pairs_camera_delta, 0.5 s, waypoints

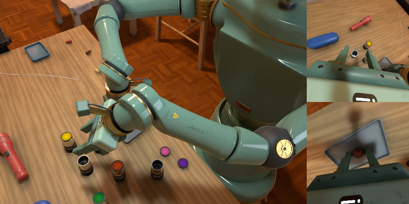R -100 48 900, -1 64 76, 46 68 -57, 46. L -168 90 671, -70 38 60, 12 -76 63, 52. Camera 741, 0 -64 -77

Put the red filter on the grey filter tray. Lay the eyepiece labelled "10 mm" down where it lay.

R: position x=+0 y=-23 z=-28 | L: position x=-1 y=+1 z=+1 rotation rx=-0.1 ry=+0.1 rz=+0.0
